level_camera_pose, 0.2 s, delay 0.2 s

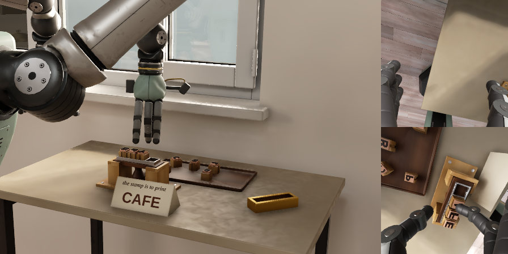R -94 332 1261, -1 100 -6, -1 -6 -100, 33, tips 0 -26 144, 23 97 134, 0 25 146, -23 96 135. L -379 310 1431, 0 100 0, 98 0 -22, 126, tips 0 76 145, 23 -74 147, 0 -74 147, -23 -74 147. Camera 461, 0 24 97, 100 -2 0
R477583565499600494499494400033t500500500i500500500m500500500r500500500 L405578608500600500598500478126t500500500i500500500m500500500r500500500

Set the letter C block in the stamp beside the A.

R483585578503600496572495430034i500506495r500508493
